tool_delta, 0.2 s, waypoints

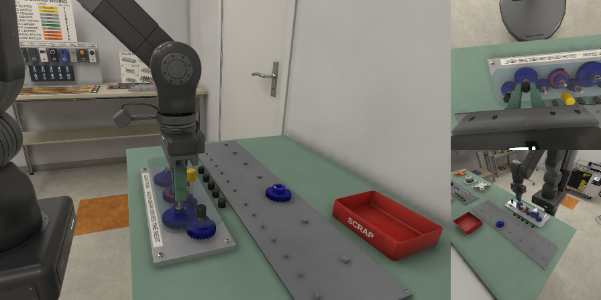R -79 256 452, 0 100 0, -33 0 94, 17. Base. Camera 323, 1 35 93, 100 -3 0

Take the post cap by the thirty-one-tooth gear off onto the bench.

R476499485500500500483 B500500500
